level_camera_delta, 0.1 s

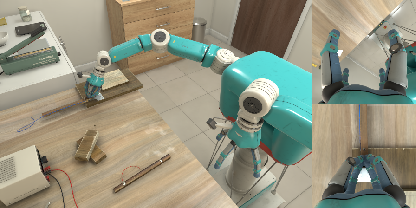R -355 750 903, -45 86 -26, 16 37 92, 0, tips 0 -6 125, 8 0 124, 0 6 123, -6 0 123. L 227 542 381, 0 100 -1, -51 0 86, 126, tips 0 73 123, 73 0 123, 0 -73 123, -73 0 123. Camera 797, -1 67 74, 100 1 0

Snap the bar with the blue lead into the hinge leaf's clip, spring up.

R500519501501500498500t500506496i492500496m500494497r508500496 L497501500500500500500
